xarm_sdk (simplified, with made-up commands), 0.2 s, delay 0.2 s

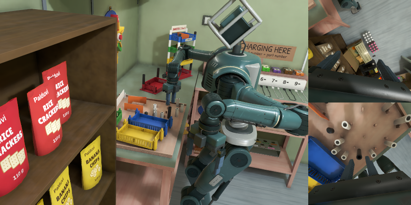R 331 -102 938, -1 -1 -100, -55 -84 2, 34. L 121 559 1044, 1 0 -100, -79 61 -1, 110. Base. Camera 156 1295 1580, 17 -89 -42, -97 -22 7
right.set_servo_cartesian([331.1, -101.8, 938.5, 179.0, 0.1, -33.3])
right.set_gripper_position(263)
left.set_servo_cartesian([120.7, 558.5, 1044.1, -179.5, 0.1, -127.3])
left.set_gripper_position(850)
base.move(0.0, 0.0, 0.0)

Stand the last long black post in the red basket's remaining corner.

right.set_servo_cartesian([332.0, -101.2, 918.5, 180.4, -0.1, -33.8])
left.set_servo_cartesian([120.7, 558.6, 1044.0, -179.5, 0.1, -127.3])
base.move(-0.1, -0.1, 0.0)
